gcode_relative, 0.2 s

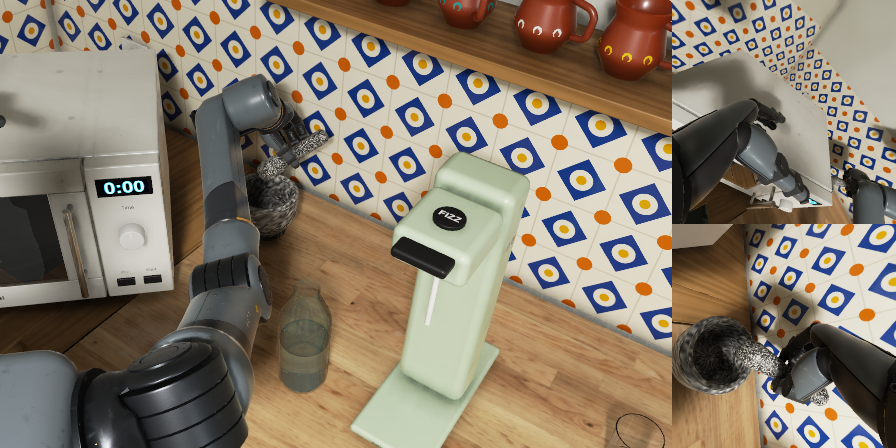R 776 -434 1089, -1 -47 -88, 100 -5 2, 19, tips 17 28 123, 25 65 124, 6 62 124, -14 61 121. L 616 21 1305, 32 -86 -40, -86 -44 26, 96, tips 17 13 122, 29 -106 124, 6 -107 125, -18 -107 121. Camera -291 -247 1831, 74 -20 -64, -20 -98 6

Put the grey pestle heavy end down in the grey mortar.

T1 G91 G1 X5.9 Y7.3 Z-0.2 A-2.9 B-3.5 C7.0 S4.8
